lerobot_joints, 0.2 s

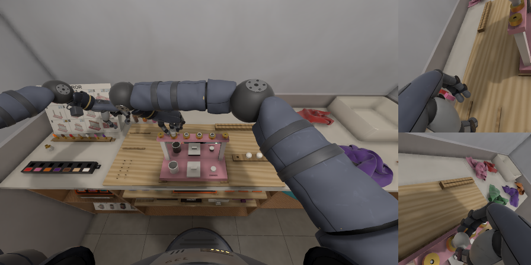R joints 97 -16 -95 70 75 -116 139, 494 109 1067, 0 0 -100, 51 -86 0, 21, tips 11 29 124, 24 65 125, 6 66 125, -11 43 56, -22 42 51. L joints 105 68 -113 88 120 -51 -42, 563 358 1034, 1 0 -100, -64 77 0, 35, tips 16 -22 124, 23 -72 125, 6 -72 125, -10 -40 66, -21 -39 59. Torso joints 746. Base. Head 0 48. Camera 129 1 1456, 67 0 -74, 0 -100 0
{"right_j1.pos": 96.7, "right_j2.pos": -15.8, "right_j3.pos": -94.8, "right_j4.pos": 69.7, "right_j5.pos": 75.3, "right_j6.pos": -115.6, "right_j7.pos": 139.4, "right_grip.pos": 22, "right_thumb_x.pos": 11.1, "right_thumb_y.pos": 29.0, "right_thumb_z.pos": 124.1, "right_index_x.pos": 23.9, "right_index_y.pos": 65.1, "right_index_z.pos": 125.0, "right_middle_x.pos": 5.9, "right_middle_y.pos": 65.6, "right_middle_z.pos": 125.3, "right_ring_x.pos": -10.5, "right_ring_y.pos": 42.8, "right_ring_z.pos": 56.1, "right_little_x.pos": -22.0, "right_little_y.pos": 41.9, "right_little_z.pos": 50.6, "left_j1.pos": 105.0, "left_j2.pos": 67.7, "left_j3.pos": -113.2, "left_j4.pos": 87.6, "left_j5.pos": 120.2, "left_j6.pos": -50.7, "left_j7.pos": -42.5, "left_grip.pos": 37, "left_thumb_x.pos": 15.6, "left_thumb_y.pos": -21.8, "left_thumb_z.pos": 124.1, "left_index_x.pos": 23.5, "left_index_y.pos": -72.2, "left_index_z.pos": 125.4, "left_middle_x.pos": 6.1, "left_middle_y.pos": -71.9, "left_middle_z.pos": 125.2, "left_ring_x.pos": -9.6, "left_ring_y.pos": -40.3, "left_ring_z.pos": 65.7, "left_little_x.pos": -21.1, "left_little_y.pos": -39.0, "left_little_z.pos": 59.4, "t1.pos": 746.0, "forward.pos": 0.0, "left.pos": 0.0, "turn_left.pos": 0.0, "pan.pos": 0.1, "tilt.pos": 48.0}

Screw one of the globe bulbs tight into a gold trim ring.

{"right_j1.pos": 96.6, "right_j2.pos": -15.7, "right_j3.pos": -94.8, "right_j4.pos": 69.6, "right_j5.pos": 75.3, "right_j6.pos": -115.6, "right_j7.pos": 139.5, "right_grip.pos": 7, "right_thumb_x.pos": 18.8, "right_thumb_y.pos": 41.5, "right_thumb_z.pos": 120.6, "right_index_x.pos": 22.8, "right_index_y.pos": 60.4, "right_index_z.pos": 123.8, "right_middle_x.pos": 6.0, "right_middle_y.pos": 59.0, "right_middle_z.pos": 123.3, "right_ring_x.pos": -10.7, "right_ring_y.pos": 43.1, "right_ring_z.pos": 56.1, "right_little_x.pos": -21.3, "right_little_y.pos": 41.0, "right_little_z.pos": 51.1, "left_j1.pos": 105.0, "left_j2.pos": 67.7, "left_j3.pos": -113.2, "left_j4.pos": 87.6, "left_j5.pos": 120.2, "left_j6.pos": -50.7, "left_j7.pos": -42.5, "left_grip.pos": 37, "left_thumb_x.pos": 15.5, "left_thumb_y.pos": -22.2, "left_thumb_z.pos": 124.1, "left_index_x.pos": 23.4, "left_index_y.pos": -72.2, "left_index_z.pos": 125.3, "left_middle_x.pos": 6.1, "left_middle_y.pos": -71.2, "left_middle_z.pos": 125.2, "left_ring_x.pos": -9.7, "left_ring_y.pos": -40.2, "left_ring_z.pos": 65.1, "left_little_x.pos": -21.4, "left_little_y.pos": -39.5, "left_little_z.pos": 59.0, "t1.pos": 746.0, "forward.pos": 0.0, "left.pos": 0.0, "turn_left.pos": 0.0, "pan.pos": 0.1, "tilt.pos": 48.0}
